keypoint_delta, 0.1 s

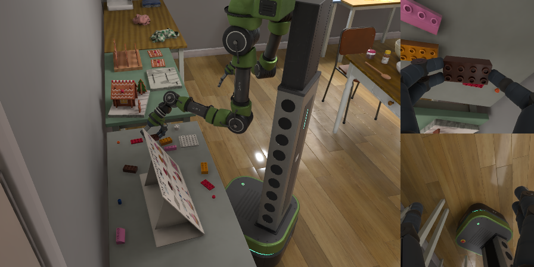R 208 1097 2069, -3 100 2, 100 2 8, 126, tips 0 -75 146, 12 74 147, -12 74 147. L -240 1026 1372, -24 97 6, -79 -16 -59, 57, tips 0 36 137, 12 -38 139, -12 -38 139. Base. Camera 1843, 0 59 81, 100 0 0

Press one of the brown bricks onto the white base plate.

R500500500 L556502515516504518503498485t500473489i500524493m500524493 B500500500
